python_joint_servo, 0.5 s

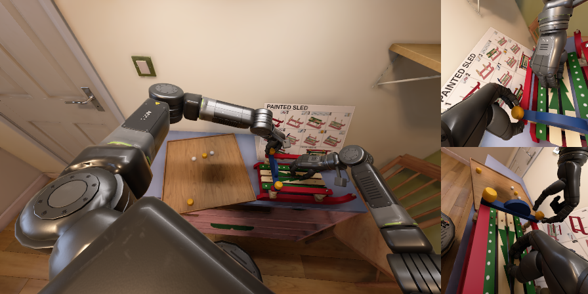R joints 54 16 -51 60 79 -75 -64, 527 -48 79, 1 0 -100, -1 100 0, 15, tips 15 32 124, 24 62 125, 6 62 126, -10 40 66, -22 39 59. L joints 83 35 -99 95 55 -51 50, 536 96 150, -1 0 -100, -92 39 1, 33, tips 15 -23 125, 24 -71 126, 6 -71 126, -10 -40 65, -22 -40 59. Torso joints 368. Base. Head 34 49. Camera 55 46 658, 54 37 -75, 57 -82 0
right.servo_j([0.940, 0.277, -0.882, 1.056, 1.384, -1.303, -1.109])
right.gripper.move(0.015)
right.move_thumb(0.015, 0.032, 0.124)
right.move_index(0.024, 0.062, 0.125)
right.move_middle(0.006, 0.062, 0.126)
right.move_ring(-0.010, 0.040, 0.066)
right.move_little(-0.022, 0.039, 0.059)
left.servo_j([1.448, 0.619, -1.721, 1.657, 0.962, -0.886, 0.878])
left.gripper.move(0.033)
left.move_thumb(0.015, -0.023, 0.125)
left.move_index(0.024, -0.071, 0.126)
left.move_middle(0.006, -0.071, 0.126)
left.move_ring(-0.010, -0.040, 0.065)
left.move_little(-0.022, -0.040, 0.059)
torso.move(0.368)
base.move(0.000, 0.000, 0.000)
head.move(0.601, 0.849)

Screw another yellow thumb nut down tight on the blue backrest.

right.servo_j([0.920, 0.274, -0.883, 1.027, 1.386, -1.289, -1.141])
right.gripper.move(0.028)
right.move_thumb(0.012, 0.020, 0.126)
right.move_index(0.024, 0.063, 0.126)
right.move_middle(0.007, 0.062, 0.126)
right.move_ring(-0.010, 0.041, 0.066)
right.move_little(-0.021, 0.039, 0.059)
left.servo_j([1.392, 0.347, -1.640, 1.527, 0.792, -1.620, 1.879])
left.move_ring(-0.010, -0.040, 0.066)
left.move_little(-0.021, -0.039, 0.060)
torso.move(0.367)
head.move(0.599, 0.849)
